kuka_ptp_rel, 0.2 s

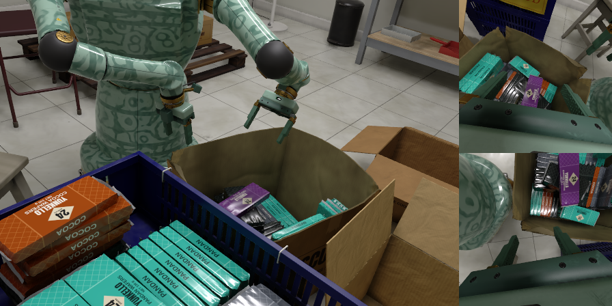R joints 102 -15 -115 99 -131 75 -41, 337 146 486, -11 15 -98, 64 76 5, 72. L joints 107 21 133 124 55 143 -74, 350 402 525, 53 -46 -71, -65 -76 0, 110. Torso joints 12. Camera 1453 176 1160, -83 10 -54, 5 99 10

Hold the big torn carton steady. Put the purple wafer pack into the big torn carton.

END
